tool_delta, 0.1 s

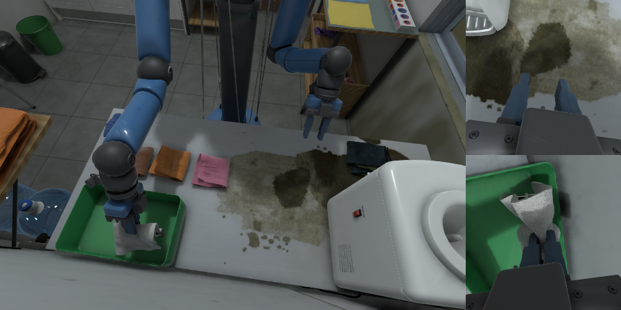R -255 605 91, -7 87 -49, -13 -49 -86, 10. L 276 588 380, -8 85 -53, -99 0 15, 36. Base. Camera 1540, 2 89 46, 100 -2 0

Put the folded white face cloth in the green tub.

R501513527496500500497 L500500500 B500500500
